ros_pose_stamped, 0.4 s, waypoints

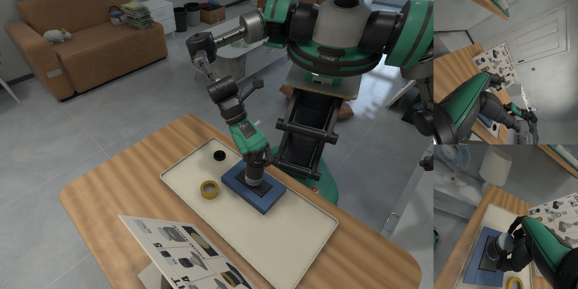R 542 -101 146, -12 8 -99, 50 86 1, 26, tips 16 19 106, 16 77 107, 6 45 62, -10 43 56, -22 42 51. L 495 239 334, 12 -98 17, -95 -6 32, 96, tips 15 12 123, 21 -106 124, 4 -106 125, -13 -107 122, -28 -104 102. Base. Camera 991 11 667, -62 -33 -71, -44 90 -3
right_pose: {position: {x: 0.5424, y: -0.1009, z: 0.1465}, orientation: {x: -0.261, y: -0.963, z: -0.022, w: 0.069}}
right_gripper: {position: 0.0265}
right_thumb: {thumb_x: 0.0158, thumb_y: 0.0192, thumb_z: 0.1057}
right_index: {index_x: 0.0163, index_y: 0.0766, index_z: 0.1072}
right_middle: {middle_x: 0.0063, middle_y: 0.0449, middle_z: 0.0623}
right_ring: {ring_x: -0.0101, ring_y: 0.0434, ring_z: 0.0558}
right_little: {little_x: -0.0219, little_y: 0.0416, little_z: 0.0511}
left_pose: {position: {x: 0.4947, y: 0.2391, z: 0.3342}, orientation: {x: 0.545, y: -0.342, z: 0.482, w: 0.595}}
left_gripper: {position: 0.0960}
left_thumb: {thumb_x: 0.0150, thumb_y: 0.0120, thumb_z: 0.1231}
left_index: {index_x: 0.0211, index_y: -0.1056, index_z: 0.1242}
left_middle: {middle_x: 0.0040, middle_y: -0.1062, middle_z: 0.1253}
left_ring: {ring_x: -0.0126, ring_y: -0.1069, ring_z: 0.1215}
left_little: {little_x: -0.0281, little_y: -0.1044, little_z: 0.1022}
base: {forward: 0.0000, left: 0.0000, turn_left: 0.000}

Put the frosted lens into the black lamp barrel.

right_pose: {position: {x: 0.5421, y: -0.1011, z: 0.1423}, orientation: {x: -0.261, y: -0.963, z: -0.022, w: 0.069}}
right_gripper: {position: 0.0355}
right_thumb: {thumb_x: 0.0145, thumb_y: 0.0117, thumb_z: 0.1104}
right_index: {index_x: 0.0153, index_y: 0.0806, index_z: 0.1102}
right_middle: {middle_x: 0.0063, middle_y: 0.0449, middle_z: 0.0622}
right_ring: {ring_x: -0.0103, ring_y: 0.0437, ring_z: 0.0555}
right_little: {little_x: -0.0213, little_y: 0.0408, little_z: 0.0512}
left_pose: {position: {x: 0.4952, y: 0.2390, z: 0.3341}, orientation: {x: 0.542, y: -0.345, z: 0.478, w: 0.598}}
base: {forward: -0.0002, left: 0.0000, turn_left: 0.000}
